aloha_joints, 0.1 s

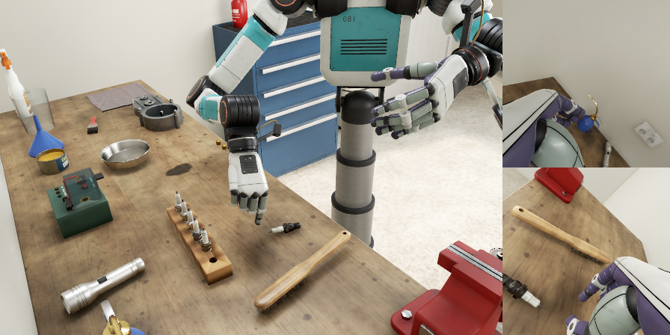R joints 18 42 -25 114 37 -76 6, 477 -217 78, -1 -14 -99, 89 45 -7, 4, tips 22 30 122, 21 68 123, 6 30 89, -8 25 78, -18 28 74. L joints 36 27 -18 116 66 -64 78, 518 19 368, -6 -97 -23, -98 2 19, 93, tips 15 10 122, 21 -103 119, 4 -105 123, -13 -106 119, -28 -102 98. Torso joints 548. Camera 1175 -23 621, -83 -23 -51, -22 97 -7
[0.630, 0.480, -0.323, 2.022, 1.156, -1.116, 1.367, 1.00, 0.015, 0.010, 0.122, 0.021, -0.103, 0.119, 0.004, -0.105, 0.123, -0.013, -0.106, 0.119, -0.028, -0.102, 0.098, 0.319, 0.729, -0.437, 1.997, 0.642, -1.321, 0.111, 0.04, 0.022, 0.030, 0.122, 0.021, 0.068, 0.123, 0.006, 0.030, 0.089, -0.008, 0.025, 0.078, -0.018, 0.028, 0.074, 0.548]

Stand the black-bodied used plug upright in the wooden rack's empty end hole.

[0.631, 0.480, -0.323, 2.020, 1.158, -1.117, 1.365, 1.00, 0.015, 0.010, 0.122, 0.021, -0.103, 0.119, 0.004, -0.105, 0.123, -0.013, -0.106, 0.119, -0.028, -0.101, 0.098, 0.228, 0.739, -0.344, 1.974, 0.861, -1.219, 0.091, 0.04, 0.022, 0.030, 0.122, 0.021, 0.068, 0.122, 0.006, 0.029, 0.089, -0.009, 0.025, 0.078, -0.016, 0.029, 0.074, 0.548]
